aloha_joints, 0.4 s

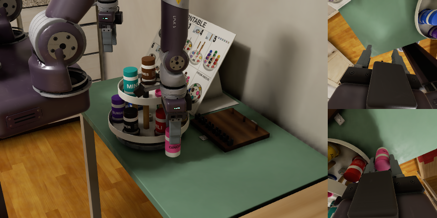R joints 14 33 27 120 13 -1 2, 329 -254 95, 0 0 -100, -47 -88 0, 41. L joints 1 25 15 113 0 26 -43, 410 197 200, 1 0 -100, -67 -74 0, 60. Torso joints 784. Base. Camera -275 -1000 704, 53 69 -48, 79 -61 0
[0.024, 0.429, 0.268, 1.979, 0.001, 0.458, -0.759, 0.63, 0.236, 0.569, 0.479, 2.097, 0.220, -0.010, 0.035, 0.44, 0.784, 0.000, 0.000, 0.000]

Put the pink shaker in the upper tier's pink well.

[0.024, 0.364, 0.420, 1.886, 0.001, 0.463, -0.759, 0.63, 0.203, 0.782, -0.088, 2.440, 0.314, 0.004, -0.026, 0.37, 0.791, 0.000, 0.000, 0.000]
